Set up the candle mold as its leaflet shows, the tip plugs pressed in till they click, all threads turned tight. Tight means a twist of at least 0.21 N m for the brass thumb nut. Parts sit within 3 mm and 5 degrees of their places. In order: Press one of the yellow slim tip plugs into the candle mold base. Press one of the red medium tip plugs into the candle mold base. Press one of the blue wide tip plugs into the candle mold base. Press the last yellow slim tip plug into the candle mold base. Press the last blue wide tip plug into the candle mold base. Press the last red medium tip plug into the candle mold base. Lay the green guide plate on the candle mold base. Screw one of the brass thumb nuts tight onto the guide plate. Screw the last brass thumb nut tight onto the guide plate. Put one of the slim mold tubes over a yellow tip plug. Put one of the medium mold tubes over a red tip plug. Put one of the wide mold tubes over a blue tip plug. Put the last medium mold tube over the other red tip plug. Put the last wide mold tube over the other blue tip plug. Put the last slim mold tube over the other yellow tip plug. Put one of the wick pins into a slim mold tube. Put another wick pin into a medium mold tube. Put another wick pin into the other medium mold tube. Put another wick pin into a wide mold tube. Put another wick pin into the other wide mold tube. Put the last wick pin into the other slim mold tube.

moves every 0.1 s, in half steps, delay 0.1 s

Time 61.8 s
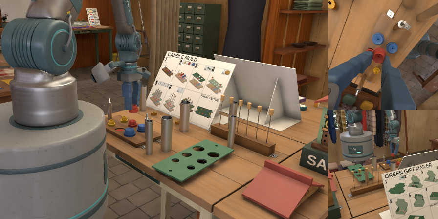C520 R461611544501600499448500414027e450460504

R454562500
R476548499
R491530499
R497514499
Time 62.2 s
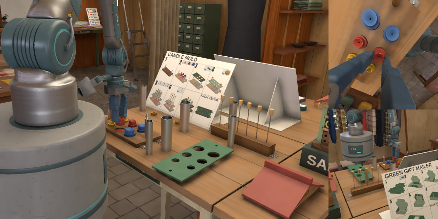C520 R455621544500600499448499414027e448468512

hold
hold
hold
R499504498
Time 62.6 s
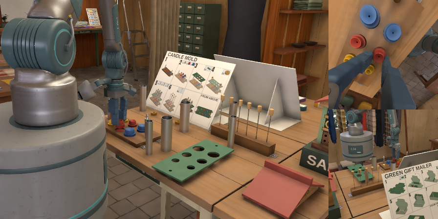C520 R455623544500600500448500414027e448468512

R497510499
R497512499
R497510499
R498506496
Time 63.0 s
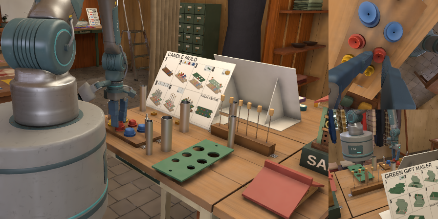C520 R454626544500600500448499414027e448471514

R498506496
R499506498
R499508498
R499510498
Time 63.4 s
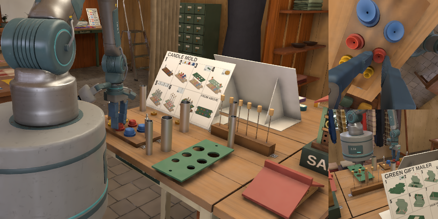C520 R454627544500600500448500414027e448472515

R498512496
hold
R500508496
R500502496
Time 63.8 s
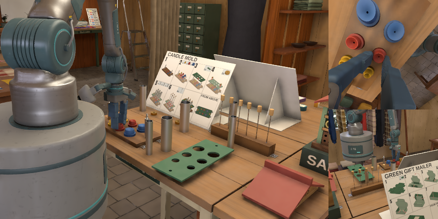C520 R454627544500600499448499414027e448472515

R500494496
R500492496
hold
hold
R498496496500500500500
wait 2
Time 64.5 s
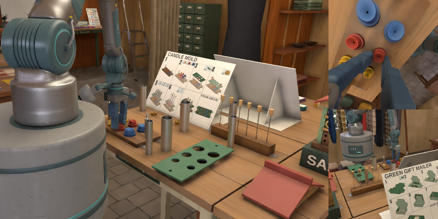C520 R454627544499600499448499414027e448472515

hold
R499498498
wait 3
R499498498500500500510
R499498498500500500508
hold
hold
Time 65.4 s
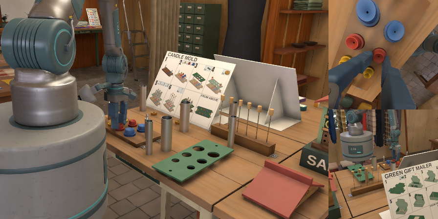C520 R454627544499600499448499414038e448472515

R499494498
R498480496502500499500
R500462496
R505450496502502499500
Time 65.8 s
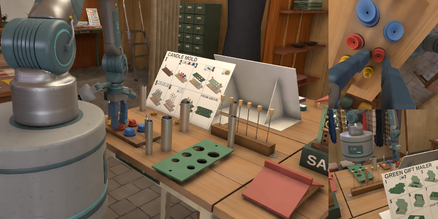C520 R454624544499600500448499414035e448469513

R516448498502506499500
R540452498500518500500
R567460500500528500500
R590470497500538500500
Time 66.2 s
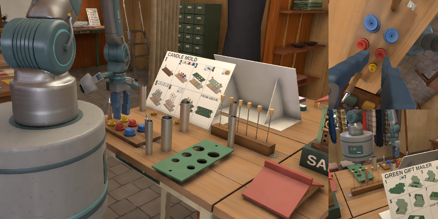C520 R461614544500600500440500420035e452462506

R603478492497544499500
R607484486497548499500
R607488481499550498500
R608492472501550497500
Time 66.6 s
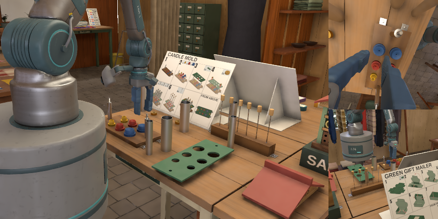C520 R486610542499600500415499448035e465462500

R605494465501550497500
R602498458499552498500
R598500450499554498500
R595502443499554498500
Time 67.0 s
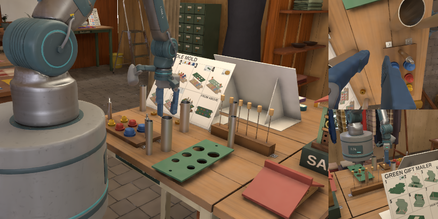C520 R506610535499600500402499479035e478464494

R590502436499552498500
R585504428499552498500
R581506423499550498500
R575510419499550498500
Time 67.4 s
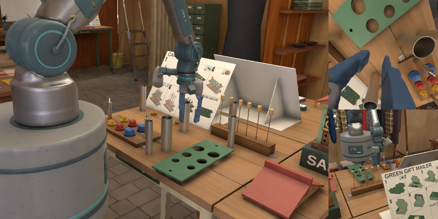C520 R528611519499600500403499523035e489466485

R569514415499548498500
R561520414499546498500
R555524414499544498500
R543530426498536496500
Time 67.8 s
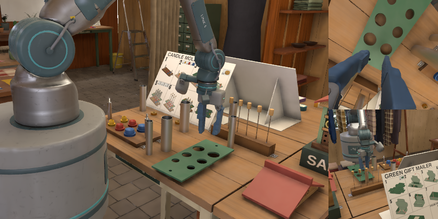C520 R542616501499600500417499556035e500470475

R530534442498526496500
R516532465499514498500
R506524484499506498500
R500512496
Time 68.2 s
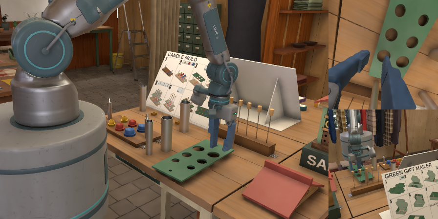C520 R547622493500600500425499566035e505475472

hold
hold
hold
R501508497500502500494
